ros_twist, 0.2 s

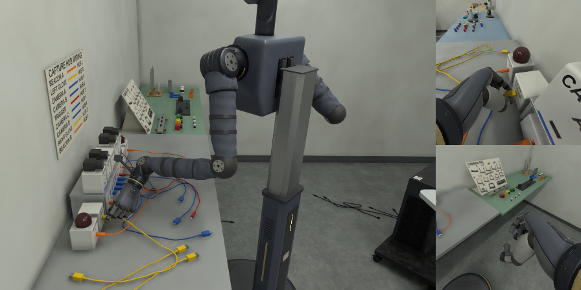R 263 -372 241, 19 49 -85, 93 -37 0, 17, tips 17 24 106, 17 69 108, 6 43 74, -10 40 66, -21 39 60. L 258 570 42, 41 48 -78, 76 -65 0, 0, tips 14 -35 123, 15 -60 126, 5 -40 64, -10 -38 59, -21 -38 54. Base. Camera -666 1125 776, 57 -72 -40, -77 -64 5

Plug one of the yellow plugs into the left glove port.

right_twist: {linear: {x: 0.000, y: 0.000, z: 0.000}, angular: {x: 0.00, y: 0.00, z: 0.00}}
right_gripper: {position: 0.017}
right_thumb: {thumb_x: 0.000, thumb_y: 0.000, thumb_z: 0.000}
right_index: {index_x: 0.000, index_y: 0.000, index_z: 0.000}
right_middle: {middle_x: 0.000, middle_y: 0.000, middle_z: 0.000}
right_ring: {ring_x: 0.000, ring_y: 0.000, ring_z: 0.000}
right_little: {little_x: 0.000, little_y: 0.000, little_z: 0.000}
left_twist: {linear: {x: 0.011, y: 0.015, z: -0.003}, angular: {x: 0.00, y: 0.01, z: 0.02}}
left_gripper: {position: 0.000}
left_thumb: {thumb_x: 0.000, thumb_y: 0.000, thumb_z: 0.000}
left_index: {index_x: 0.000, index_y: 0.000, index_z: 0.000}
left_middle: {middle_x: 0.000, middle_y: 0.000, middle_z: 0.000}
left_ring: {ring_x: 0.000, ring_y: 0.000, ring_z: 0.000}
left_little: {little_x: 0.000, little_y: 0.000, little_z: 0.000}
cmd_vel: {linear: {x: 0.000, y: 0.000}, angular: {z: 0.00}}
